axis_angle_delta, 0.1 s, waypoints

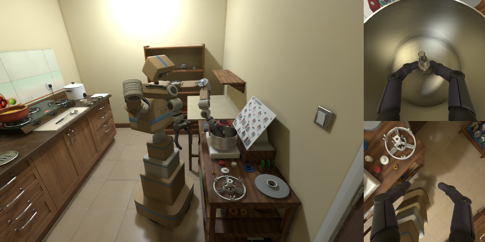R 399 -341 282, 31 -14 -94, -43 -90 0, 59, tips 0 -38 146, 0 38 147. L 535 72 122, 63 -7 -77, -13 -99 -1, 16, tips 0 16 145, 0 -16 146. Base. Camera 732 -1087 822, -38 82 -43, 91 41 -4

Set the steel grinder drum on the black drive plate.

right position: 0.0 0.0 0.0; rotation: -0.35 0.51 -0.79 0.4; gripper: 6.0; thumb: 0.0 -0.1 0.0; index: 0.0 0.0 0.0
left position: -0.1 0.0 0.0; rotation: -0.25 -0.44 0.86 0.6; gripper: 0.1; thumb: 0.0 -4.2 -3.0; index: 0.0 5.5 -5.5
base: 0.0 0.0 0.0
